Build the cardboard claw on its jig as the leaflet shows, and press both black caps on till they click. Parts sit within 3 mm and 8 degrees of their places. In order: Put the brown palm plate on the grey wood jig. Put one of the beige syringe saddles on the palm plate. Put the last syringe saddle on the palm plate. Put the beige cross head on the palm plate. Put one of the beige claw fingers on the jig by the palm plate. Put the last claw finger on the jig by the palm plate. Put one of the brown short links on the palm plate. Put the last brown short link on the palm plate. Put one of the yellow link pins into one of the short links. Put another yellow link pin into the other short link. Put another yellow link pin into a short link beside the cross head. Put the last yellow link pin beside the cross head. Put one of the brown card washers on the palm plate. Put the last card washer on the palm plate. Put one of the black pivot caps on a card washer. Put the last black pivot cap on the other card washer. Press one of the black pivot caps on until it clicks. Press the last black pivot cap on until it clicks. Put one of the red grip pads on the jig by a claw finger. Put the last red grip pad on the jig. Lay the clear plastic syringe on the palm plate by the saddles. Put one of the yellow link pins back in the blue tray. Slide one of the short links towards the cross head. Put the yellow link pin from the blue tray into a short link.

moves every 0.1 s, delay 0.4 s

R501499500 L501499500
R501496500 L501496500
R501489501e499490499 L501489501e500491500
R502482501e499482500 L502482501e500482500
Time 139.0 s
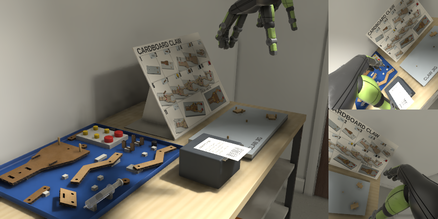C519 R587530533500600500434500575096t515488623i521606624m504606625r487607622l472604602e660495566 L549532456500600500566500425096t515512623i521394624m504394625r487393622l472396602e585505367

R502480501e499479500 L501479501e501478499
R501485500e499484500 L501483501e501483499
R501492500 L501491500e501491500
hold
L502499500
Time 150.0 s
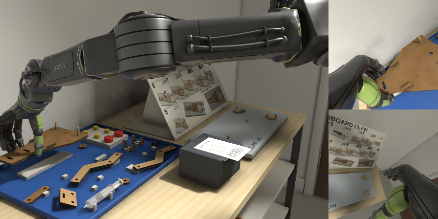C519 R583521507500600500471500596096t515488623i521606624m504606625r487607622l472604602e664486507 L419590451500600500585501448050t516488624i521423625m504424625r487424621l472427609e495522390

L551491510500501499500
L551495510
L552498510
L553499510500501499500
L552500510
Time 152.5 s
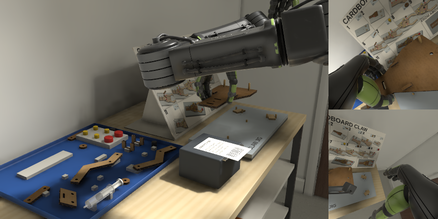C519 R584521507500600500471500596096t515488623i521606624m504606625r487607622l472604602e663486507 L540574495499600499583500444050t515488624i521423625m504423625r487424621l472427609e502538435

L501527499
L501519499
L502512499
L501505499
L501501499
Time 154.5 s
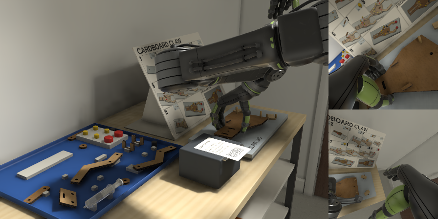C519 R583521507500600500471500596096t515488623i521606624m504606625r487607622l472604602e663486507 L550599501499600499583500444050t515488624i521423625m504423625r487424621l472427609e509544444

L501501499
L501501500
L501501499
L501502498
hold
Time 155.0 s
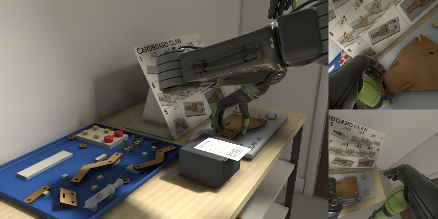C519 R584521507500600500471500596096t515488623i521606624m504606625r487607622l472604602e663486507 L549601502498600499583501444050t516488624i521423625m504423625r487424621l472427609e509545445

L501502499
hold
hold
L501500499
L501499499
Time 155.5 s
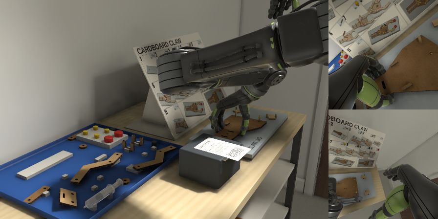C519 R584521507500600500471500596096t515488623i521606624m504606625r487607622l472604602e663486507 L549601502497600499583502444050t515488624i521423625m504424625r487424621l472427609e509545445

hold
L501501499
L501501498
L500501498
hold
L501502499
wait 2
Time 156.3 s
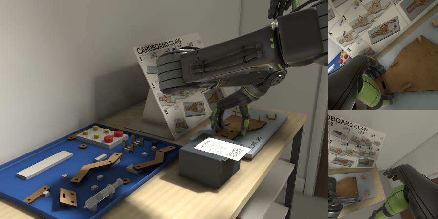C519 R584521507500600500471500596096t515488623i521606624m504606625r487607622l472604602e663486507 L549601502497600499583502444050t515488624i521423625m504424625r487424621l472427609e509546445

L501500498
L501499499
hold
L501501499t498489499i499505499m500504499r501501500
L501501498
L500501498
hold
L501501498
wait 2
Lt499492499i500504500m500503499r500501500
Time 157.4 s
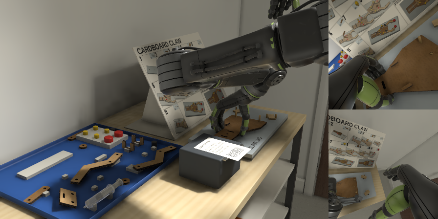C519 R584521507500600500471500596096t515488623i521606624m504606625r487607622l472604602e663486507 L549601502497600499583502444050t515488624i520423625m504424625r488424621l472427609e509546444

Lt500497500i500501500m500501500
Lt500501500i500499500m500499500r500499500l500499500
Lt500503500i500497500m500497500r500497500l500496500
L501501499t500505500i500495500m500495500r500494500l500494500
Lt500508500i500489500m500490500r500489500l500484500
Lt500504500i500488500m500492500
Lt500501500i500489500
Lt500498500i501493500
L501497500i501496500
L501495500i501499500
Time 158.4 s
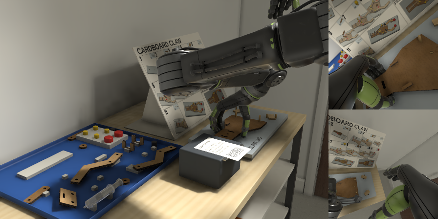C519 R584521507500600500471500596096t515488623i521606624m504606625r487607622l472604602e663486507 L549602502497600499583502444061t515494624i521419625m504417625r488417622l472419610e510546444

L501490500i500504500e498493501
L501485499i500505500e497490502
L501474499
L500467500
L501476500
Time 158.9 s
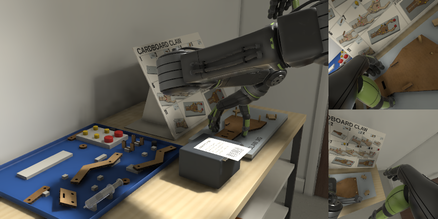C519 R583521507500600500471500596096t515488623i521606624m504606625r487607622l472604602e663486507 L549601502497600499583501444069t515494624i521407625m504413625r488412621l472410609e510546445

hold
hold
hold
hold
hold
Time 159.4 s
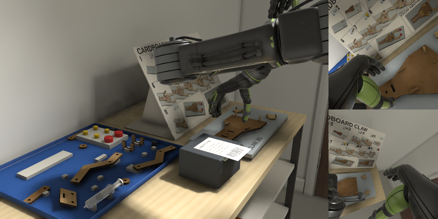C519 R584521507500600500471500596096t515488623i521606624m504606625r487607622l472604602e663486507 L549589502498600499583501444067t515494624i521412625m504412625r488412621l472410609e508540446

Lt516494501i500491499m500496501r499500500
Lt543469494i502476494m500483501r499490500l499497499
Lt554444478i504460483m500461495r497471495l496491496
Lt536427460i504460479m500446481r496454483l492479488
Lt501431454i503474483m501455477r496461482l490474482
Lt483455469m501480487r498478486l492476480
Lt489482487i501495495m500493494r499492493l496489490
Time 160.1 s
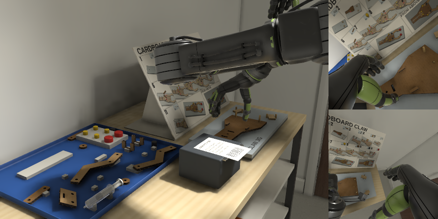C519 R583521507500600500471500596096t515488623i521606624m504606625r487607622l472604602e663486507 L549589502498600499583501444067t535486625i522401624m504406626r487409622l472410609e508540446

Lt495499501i497507506m500505505r500498498l498496496
Lt497514510i491536523m499541520r501522514l499505504
Lt487528513i491569526m500588506r504573514l504539513
Lt475540507i496580513m502593468r506595478l513572495
Lt468543495i499552502m503559449r506570450l515567467
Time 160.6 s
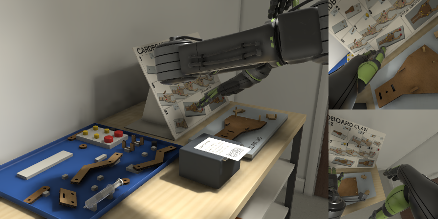C519 R583521507500600500471500596096t515488623i521606624m504606625r487607622l472604602e663486507 L549589502498600499583501444028t560399575i526361602m504351606r483360603l462382592e508540446

Lt477529495r503527457l505537456
Lt487515495r501504482l505509475
Lt494502496i500504499r500501493l503500493
L501499498500501500500t498501497i500504499r500500495l501499497
L503500491500502500500t498502499
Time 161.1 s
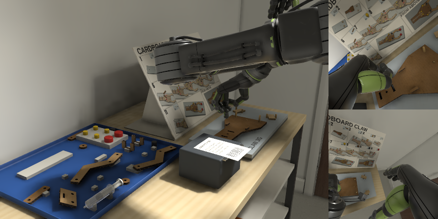C519 R583521507500600500471500596096t515488623i521606624m504606625r487607622l472604602e663486507 L549589502498600499583501444000t535439586i517443627m506453588r489457588l472453588e508540446

L505502484501504501500t499502500
L504502486503508502500l500500499
L503500491503512502500
L503499494503514502500
L503499496504515502500
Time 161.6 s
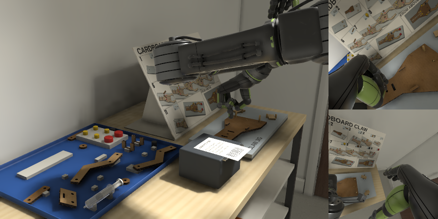C519 R583521507500600500471500596096t515488623i521606624m504606625r487607622l472604602e663486507 L550590500498600499582501442000t522455580i517451625m507456575r490460566l478461561e508540445

L502500496504515501500e490492483
L502500496504515501500
L502499496505515501500
L502499496505515501500
L501499496504514500500
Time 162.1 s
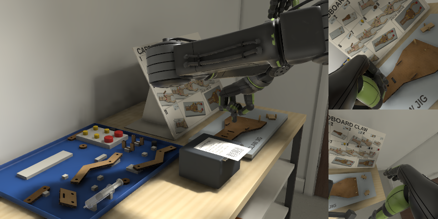C519 R583521507500600500471500596096t515488623i521606624m504606625r487607622l472604602e663486507 L551591496494600505567508426000t521456581i517451625m507456575r490460566l478461560e504540438

L501499496504514500500
L501499497505515500500
L501499497505515500500
L501499497504515500500
L501499497504514499500
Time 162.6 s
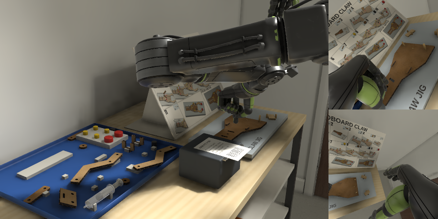C519 R583521507500600500471500596096t515488623i521606624m504606625r487607622l472604602e663486507 L551591495495599514543515411000t521456581i517451625m507456575r490460566l478461560e498536427

L501499496504514499500
L501499496505515499500
L501500496505515498500
L501500496504514498500
L501499496504514498500
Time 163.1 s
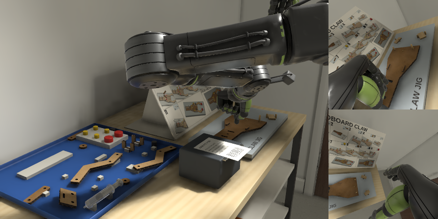C519 R583521507500600500471500596096t515488623i521606624m504606625r487607622l472604602e663486507 L551591494501597523516522404000t521456581i517451625m507456575r490460566l478461560e495532414

L501500496504514498500
L502501492503513498500
L503503488502511498500
L504507489
L503509493
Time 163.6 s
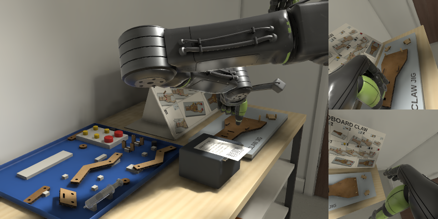C519 R583521507500600500471500596096t515488623i521606624m504606625r487607622l472604602e663486507 L551592492511595529490530405000t521456581i517451625m507456575r490460566l478461560e494528403

L502506497
hold
L501499499
hold
L501500499
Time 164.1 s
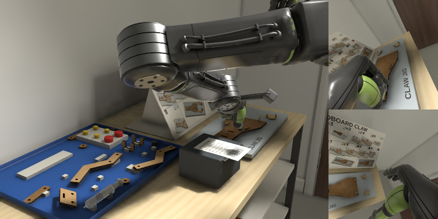C519 R583521507500600500471500596096t515488623i521606624m504606625r487607622l472604602e663486507 L552595488517594530477533409000t521456581i517451625m507456575r490460566l478461560e494527398

L500506499
L499512499
L499512499
L500509500
L500504501
L498500501
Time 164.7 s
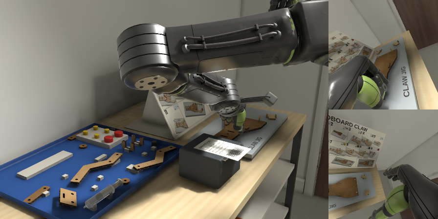C519 R584521507500600500471500596096t515488623i521606624m504606625r487607622l472604602e663486507 L552597487517594529477533409000t521456581i517451625m507456575r490460566l478461560e494528398

L498499501
L499499501
hold
L501498499
L503496498
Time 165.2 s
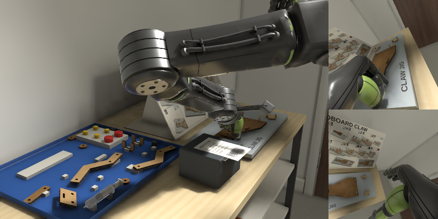C519 R583521507500600500471500596096t515488623i521606624m504606625r487607622l472604602e663486507 L551601488517594530477533409000t521456581i517451625m507456575r490460566l478461560e495530399

L504493498
L503484499
L502474499
L501470499
L501473500501500500500
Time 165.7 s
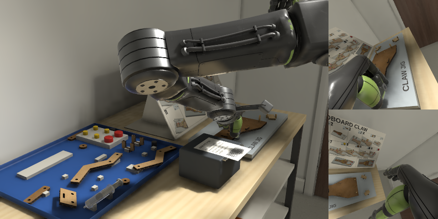C519 R583521507500600500471500596096t515488623i521606624m504606625r487607622l472604602e663486507 L551601488517594530477533409000t521456581i517451625m507456575r490460566l478461560e495530398

L501484500
L501494499
hold
hold
L493501505
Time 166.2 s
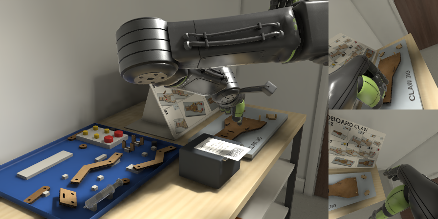C519 R584521507500600500471500596096t515488623i521606624m504606625r487607622l472604602e663486507 L551589488517594530477533409000t521456581i517451625m507456575r490460566l478461560e494524395

L484503511500499500500
L477505515500495500500
L473507517499492501500
L475509515500494501500e499500509
L481510512500497500500
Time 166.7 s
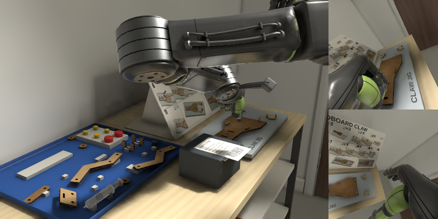C519 R584521507500600500471500596096t515488623i521606624m504606625r487607622l472604602e663486507 L550588488517594530477534409000t521456581i517451625m507456575r490460566l478461560e494524394

L489511507500498500500
L497512501
L501506499
hold
hold
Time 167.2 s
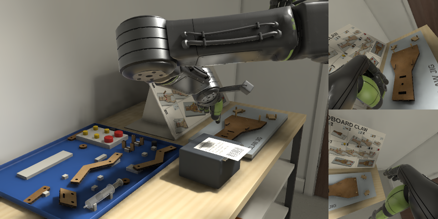C519 R583521507500600500471500596096t515488623i521606624m504606625r487607622l472604602e663486507 L537592497515594531485533407000t521456581i517451625m507456575r490460566l478461560e494524398

hold
L501505500
L501511500
L501512499
L502509499
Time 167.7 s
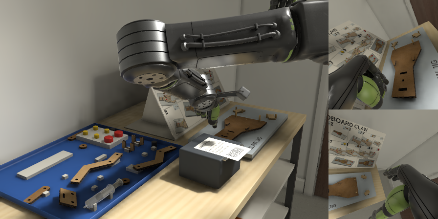C519 R584521507500600500471500596096t515488623i521606624m504606625r487607622l472604602e663486507 L536596498514594531486533407000t521456581i517451625m507456575r490460566l478461560e494526399

L503504498
L504500497
L504498498
L503499498
hold
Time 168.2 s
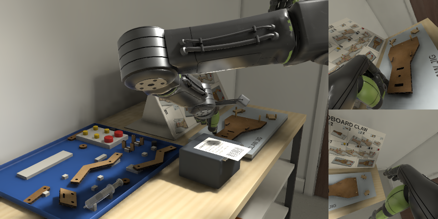C519 R583521507500600500471500596096t515488623i521606624m504606625r487607622l472604602e663486507 L536601498514594531486533407000t521456581i517451625m507456575r490460566l478461560e494529400

L501498499
L500496501
L498493502
L499484501
L500474500
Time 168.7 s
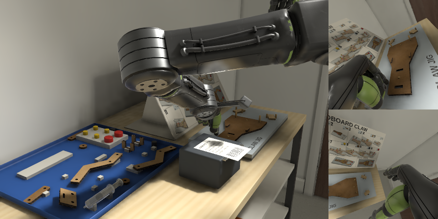C519 R583521507500600500471500596096t515488623i521606624m504606625r487607622l472604602e663486507 L537601497514594531486533407000t521456581i517451625m507456575r490460566l478461560e494529400

L501470500
L501473500
L502483499
hold
hold
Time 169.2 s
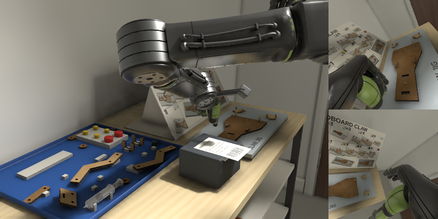C519 R583521507500600500471500596096t515488623i521606624m504606625r487607622l472604602e663486507 L536593498514594531486533407000t521456581i517451625m507456575r490460566l478461560e494526399

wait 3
Lt500500507i499492502
Lt498509529i498473504
Lt495533542i498460502l501500500
Lt494551533i499455497
Lt496544515
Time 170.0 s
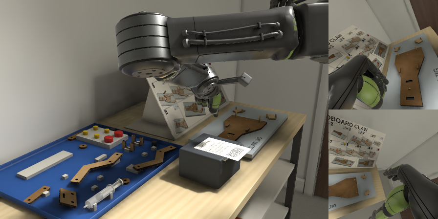C519 R583521507500600500471500596096t515488623i521606624m504606625r487607622l472604602e663486507 L536587497514594531486533407000t521456581i517451625m507456575r490460566l478461560e494523397

Lt499527500i501483496
hold
Li500497499
hold
Lt500501500
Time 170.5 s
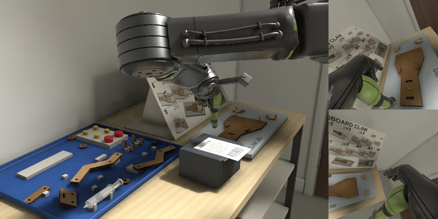C519 R583521507500600500471500596096t515488623i521606624m504606625r487607622l472604602e663486507 L536587497514594531486533407058t515501625i515401625m507456575r490460566l478461560e494523397

hold
L500494500t500484501i500517502
L497485500t500487501i500518502
L491481499500497501500t500487500i500515501
L480485497498492501500t500489500i500512500
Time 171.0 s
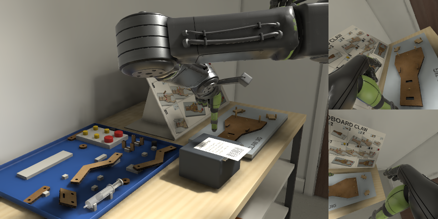C519 R583521507500600500471500596096t515488623i521606624m504606625r487607622l472604602e663486507 L536587497514594531486533407072t515512623i515394623m507456575r490460566l478461560e494523397

L474491496497489501500i500505500
L475496497496487501500t500493500i500505500m500500499r500500499l501500499
L479498498496486502500i500503500r500499500l501500500
L480498498496485502500t500497500
L480498497496485501500t500497500i500502500r500500501
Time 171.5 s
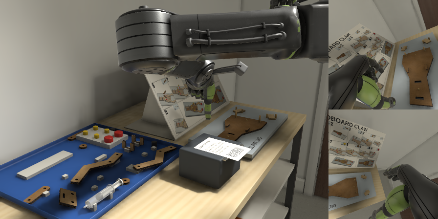C519 R584521507500600500471500596096t515488623i521606624m504606625r487607622l472604602e663486507 L529581497511595530493531405041t515493624i515417626m507456575r490460566l478461560e494521393

L480498497496486501500t500496500i500505500r500500499l500500499
L479498498496486501500t500498500i500501500r500501500l500500499
L479498498495486500500l500499500
L480498498495486500500i500498500r500500501l500500501
L480498498496486500500
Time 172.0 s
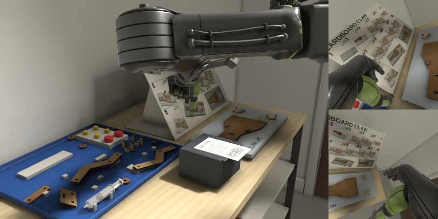C519 R583521507500600500471500596096t515488623i521606624m504606625r487607622l472604602e663486507 L516580495502597525519524405033t515487624i515421626m507456574r490460566l479461560e495520390

L480499497496486500500
L480499497496486499500
L479498498496485499500
L479499498496485499500
L479500498496486499500
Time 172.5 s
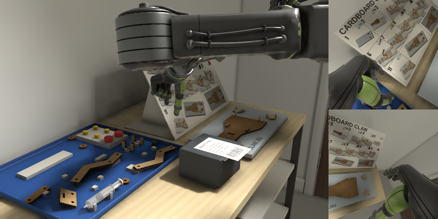C519 R583521507500600500471500596096t515488623i521606624m504606625r487607622l472604602e663486507 L504580494497599516544516412031t515485624i515422626m507456574r490460566l479461560e494520392

L479501498496486499500
L480503497496486498500e498498511
L481507497496486498500e498498512
L484513498497486498500e498500514
L489523498497488498500
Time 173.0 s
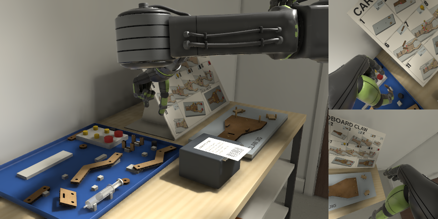C519 R583521507500600500471500596096t515488623i521606624m504606625r487607622l472604602e663486507 L492581493497600508567508426031t515485624i515421626m507456574r490460567l479461560e494520396

L493528499497491499500
L498529499
L502522499500499500500
hold
L501500499
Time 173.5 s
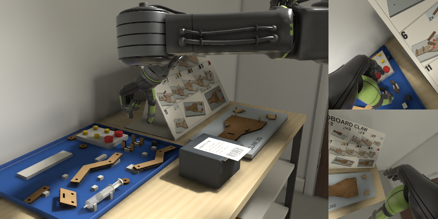C519 R584521507500600500471500596096t515488623i521606624m504606625r487607622l472604602e663486507 L483589491500600501584500445031t515485624i515421626m507456574r490460567l479461560e493520403

L501498499
hold
L501502500
L499508500500499500500
L499511499
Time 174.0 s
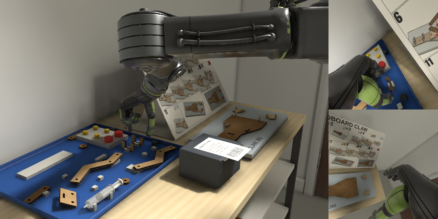C519 R583521507500600500471500596096t515488623i521606624m504606625r487607622l472604602e663486507 L482597491500600500585500447031t515485624i515421626m507456574r490460567l479461560e494523406

L500510499
L500507499
L501504499
L502502499
hold
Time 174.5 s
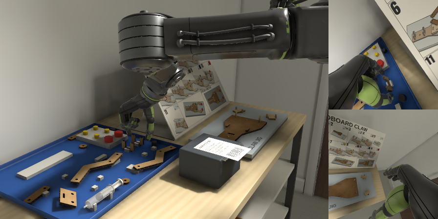C519 R583521507500600500471500596096t515488623i521606624m504606625r487607622l472604602e663486507 L482601491501600500585500448031t515485624i515421626m507456574r490460567l479461560e494523407

L501499500
hold
hold
Lt500495500i500505500
hold
Lt500495500i500505500
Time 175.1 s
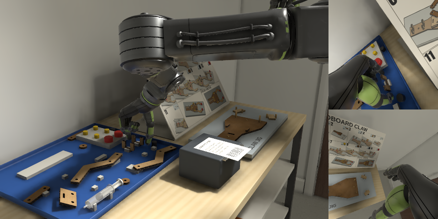C519 R583521507500600500471500596096t515488623i521606624m504606625r487607622l472604602e663486507 L482603492500600500585500448031t515485624i515421626m507456574r490460567l479461560e494524408

Lt500496500i500506500
Lt500496500i500506500
Lt500499500i500502500
Lt500494499i501505499m500500499r500500498l500500498
Lt500490498i501510498m500500497r500500497l501500497
L501498499r500500497
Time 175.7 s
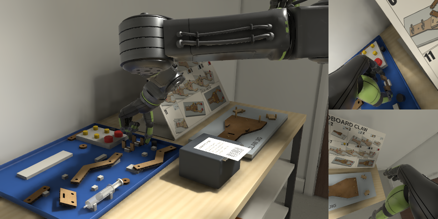C519 R583521507500600500471500596096t515488623i521606624m504606625r487607622l472604602e663486507 L482603492500600500585500448023t515480625i515427626m507456574r490460567l479461560e494524408

L501496499t501489498i501512498m500500497r500500497l501499497
L501493500m500500497r500500497
L501491500m500500497r500500497l500500498
L501489499m500500497r500500497l500500498
L501488499
L501490499i501511497m500500497r500499497l500499498
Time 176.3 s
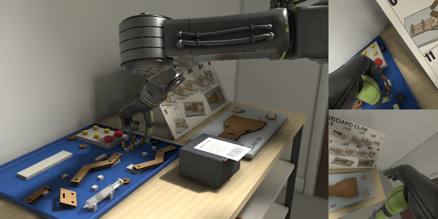C519 R583521507500600500471500596096t515488623i521606624m504606625r487607622l472604602e663486507 L482603491500600500585500448021t515479624i515429626m507456571r490460563l479461557e494524408

L501494500
Lm500500497l500499498
Lt500489498m500499498r499499498
hold
L502493499
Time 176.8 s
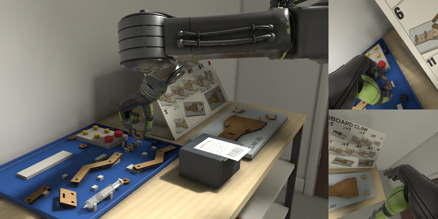C519 R583521507500600500471500596096t515488623i521606624m504606625r487607622l472604602e663486507 L482598491500600500585500448021t515479624i515429626m507456566r491460559l479460554e494523406

L502482499m500499499r500498499l500499499
L509476499
L525478499
L540484500
L549491500e500498514
